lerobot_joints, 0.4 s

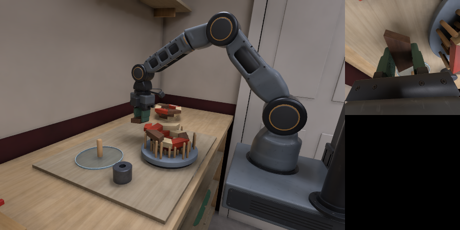R joints 2 36 88 0 56 -77, 573 -15 117, 1 0 -100, -97 25 -1, 33. Torso joints 526. Base. Camera 149 664 373, 37 -88 -29, -91 -40 7
{"j1.pos": 1.7, "j2.pos": 35.9, "j3.pos": 88.0, "j4.pos": 0.4, "j5.pos": 55.6, "j6.pos": -77.4, "grip.pos": 35, "t1.pos": 525.7, "forward.pos": 0.0, "left.pos": 0.0, "turn_left.pos": 0.0}

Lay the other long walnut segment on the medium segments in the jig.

{"j1.pos": 1.8, "j2.pos": 22.0, "j3.pos": 103.7, "j4.pos": 0.4, "j5.pos": 54.4, "j6.pos": -40.6, "grip.pos": 0, "t1.pos": 525.7, "forward.pos": 0.0, "left.pos": 0.0, "turn_left.pos": 0.0}
